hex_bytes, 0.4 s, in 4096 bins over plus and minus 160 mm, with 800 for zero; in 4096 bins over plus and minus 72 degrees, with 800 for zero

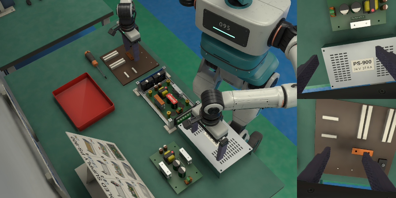R -173 1191 1119, -1 100 0, -55 0 83, 72. L 123 1099 576, 0 100 0, -56 0 83, 128. Base. Camera 1267, -6 81 58, 100 8 0

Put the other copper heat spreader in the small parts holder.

8BB37B70A8008008006A8800800800800800800000800800800
